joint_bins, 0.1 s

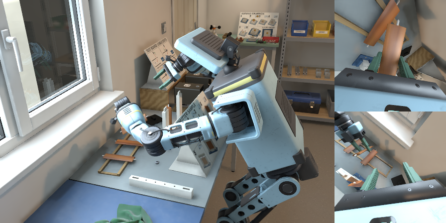R joints 105 45 -52 127 56 -86 14, 547 -150 319, 72 29 -63, 64 -63 45, 69. L joints 100 23 -63 75 90 -72 -103, 624 38 141, 8 -61 -79, 53 -65 55, 46. Torso joints 360. Base. Camera -80 1416 914, 32 -85 -42, -94 -34 -3

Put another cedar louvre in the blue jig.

127 125 127 128 131 137 111 159 122 129 137 134 135 137 141 80 128 128 128 128
